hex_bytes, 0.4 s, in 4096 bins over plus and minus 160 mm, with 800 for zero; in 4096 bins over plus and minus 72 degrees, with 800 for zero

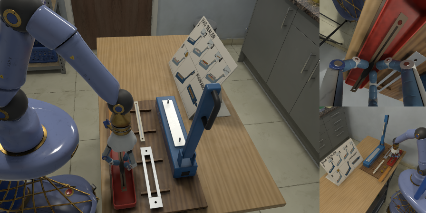R -73 771 534, 2 99 -14, 98 1 18, 19, tips 0 -19 133, 14 9 132, -14 9 132. Base. Camera 818, 4 68 73, 100 -7 0

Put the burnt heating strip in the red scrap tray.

8177FE894800800800E55800800800800800800800800800800800800
